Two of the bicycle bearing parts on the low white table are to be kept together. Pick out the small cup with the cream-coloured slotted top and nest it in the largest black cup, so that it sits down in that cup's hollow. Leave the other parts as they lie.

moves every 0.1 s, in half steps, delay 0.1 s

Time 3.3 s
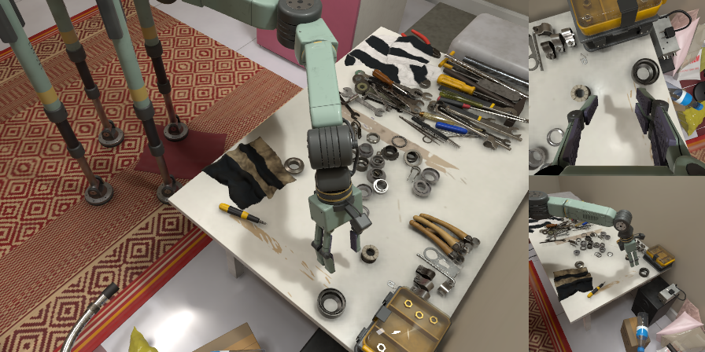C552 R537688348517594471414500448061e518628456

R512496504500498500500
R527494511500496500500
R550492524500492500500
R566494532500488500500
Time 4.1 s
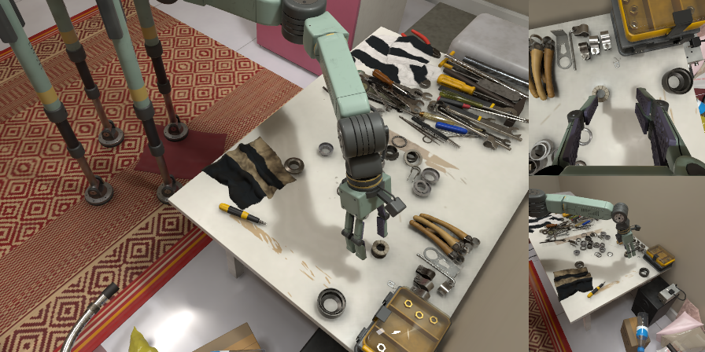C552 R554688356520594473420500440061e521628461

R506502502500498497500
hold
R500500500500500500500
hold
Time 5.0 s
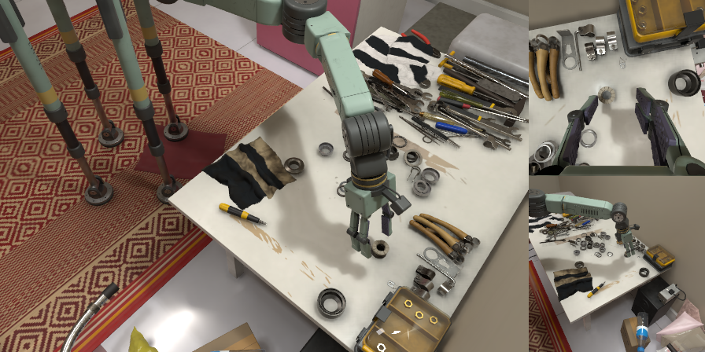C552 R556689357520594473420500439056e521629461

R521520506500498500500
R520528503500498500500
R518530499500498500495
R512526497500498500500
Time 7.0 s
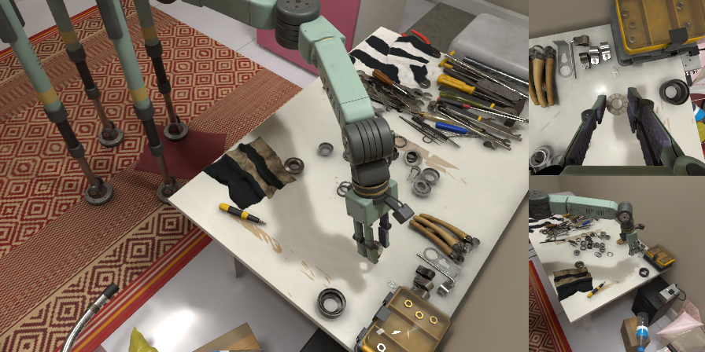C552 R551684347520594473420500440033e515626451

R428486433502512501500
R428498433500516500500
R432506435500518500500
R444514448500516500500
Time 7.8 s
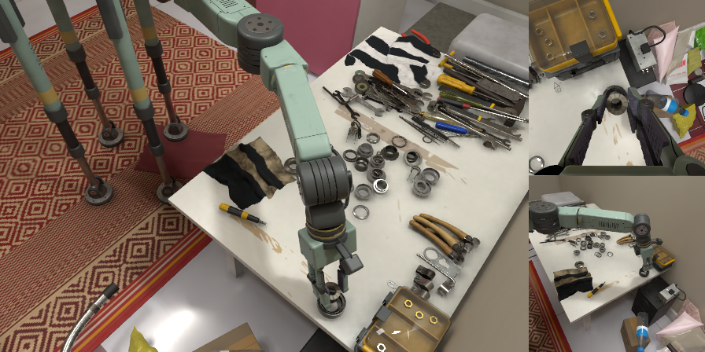C552 R530686328515594470411500455033e496628433

hold
hold
R500498500
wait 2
R504502498
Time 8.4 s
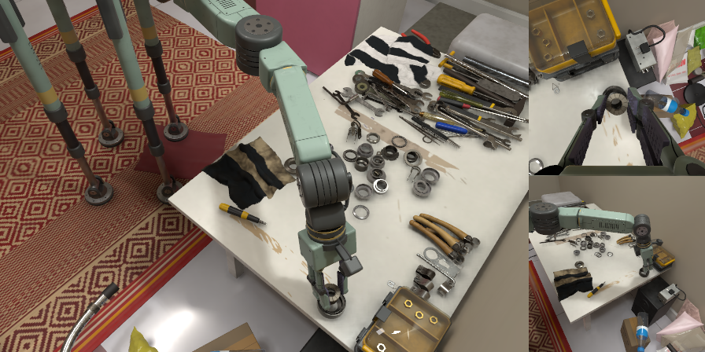C552 R530686328515594470410500455033e496628433

R507504498502500501500
R507512498
R507520498
R504526498500498500500
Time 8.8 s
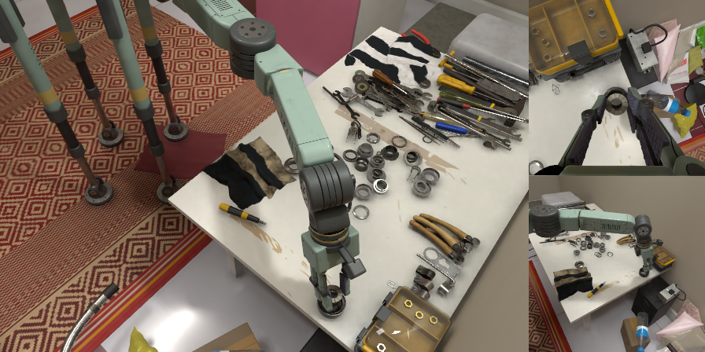C552 R532688327514595471410500456033e493628431

R503526500
R500520500
R500516500
R498510499
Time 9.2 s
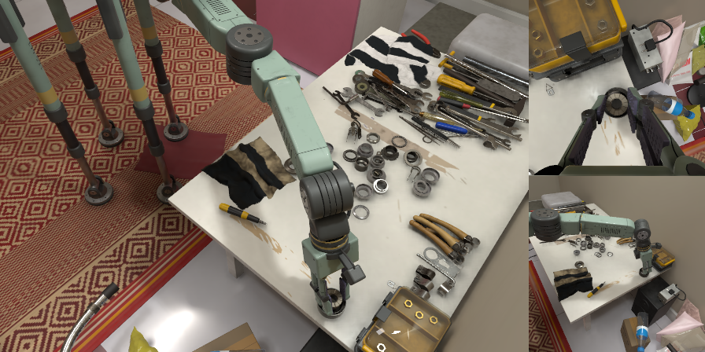C552 R532693327514595471411500455033e491631429

hold
R500500500
hold
hold
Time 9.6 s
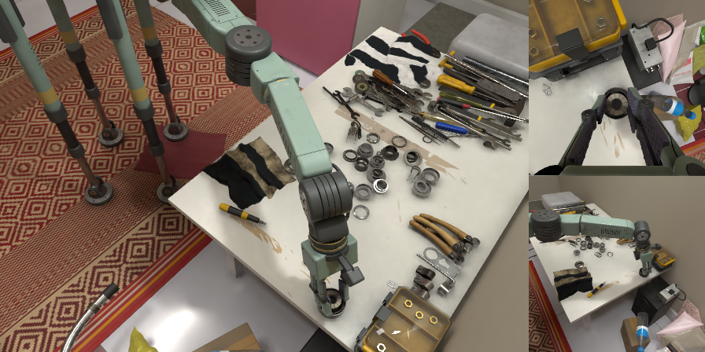C552 R532694327514595471411500455033e491631429

hold
R500500500502500501511
hold
hold
R500500500
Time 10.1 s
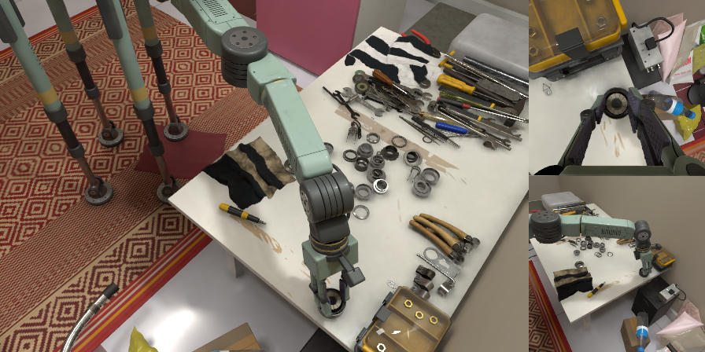C552 R532694327514595472411500455042e489631428

hold
hold
R500496500500500500511
R500486500
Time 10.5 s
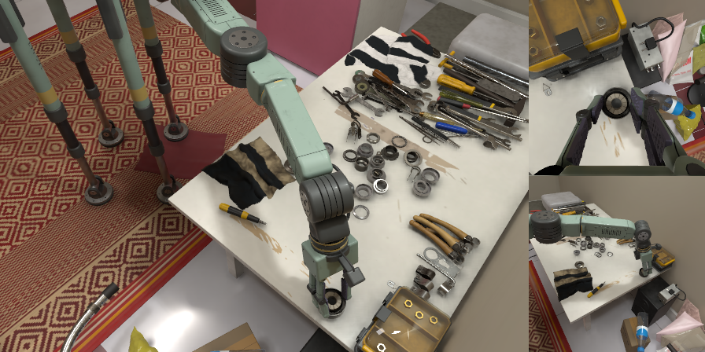C552 R532694327514595472411500455045e489631428

R500466503498500499532
R497446507
R495428516498500499540
R487418523498500499539
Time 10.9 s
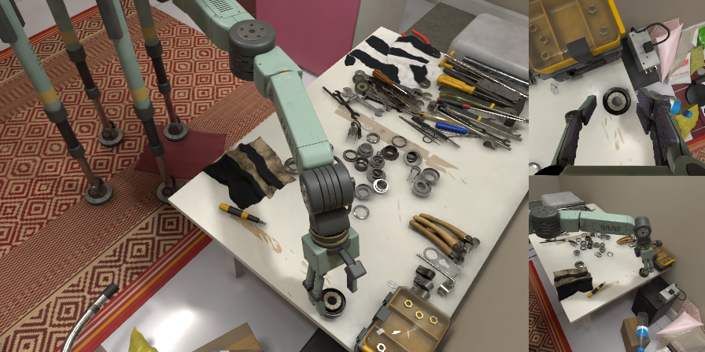C552 R531685328515595471411500455073e497626433

R486418530498500499540
R484426533497500500533
R486444530
R490464522e521488525
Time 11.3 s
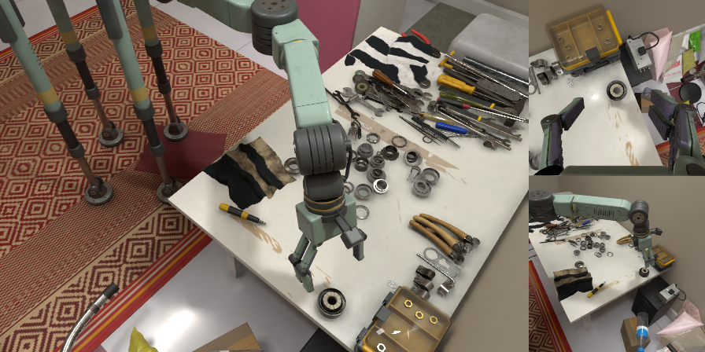C552 R528669334516594469411500455109e508618443

R494482511500500500500
hold
R500498500
hold
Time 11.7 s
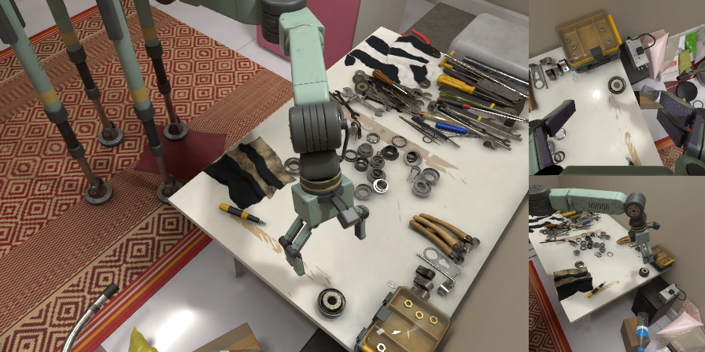C552 R527666336516594469411500455120e509618445

hold
hold
hold
hold
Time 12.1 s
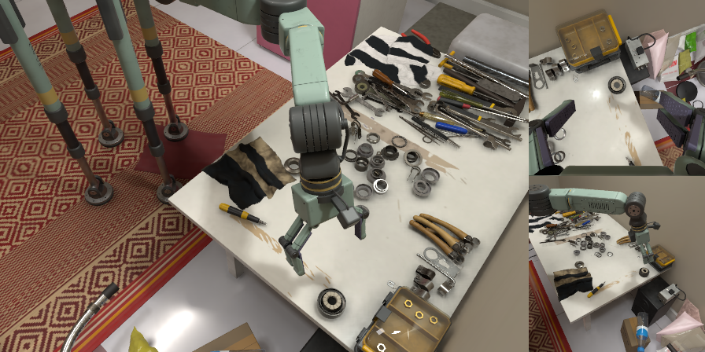C552 R527666336516594469411500455120e509618445

hold
hold
hold
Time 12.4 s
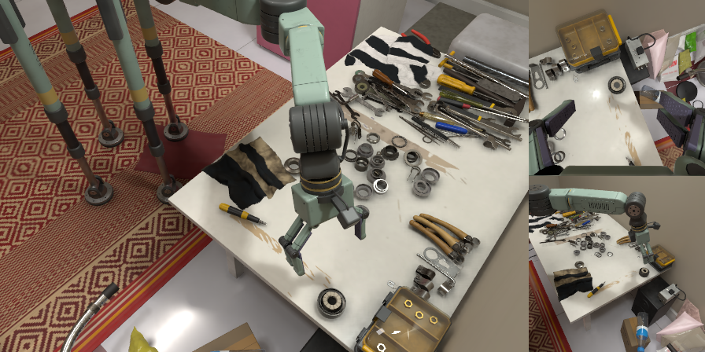C552 R527666336516594469411500455120e509618445

hold
hold
hold
hold
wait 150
done
